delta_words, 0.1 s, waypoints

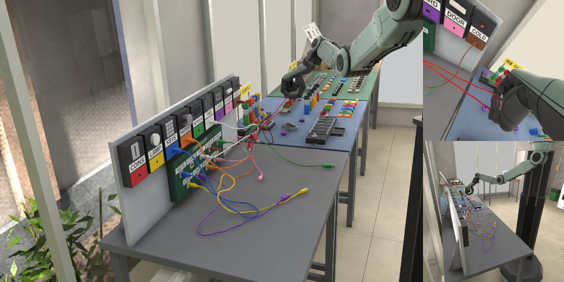R 323 499 1708, 0 100 -1, -79 0 61, 0, tips 20 50 129, 26 61 130, 8 54 76, -13 52 68. Base. Camera 1550, -3 36 93, 100 8 0

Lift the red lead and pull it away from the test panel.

R right 7 up 12 away 8 cw 1t506524484i505478483m500500500r500500500 B500500500
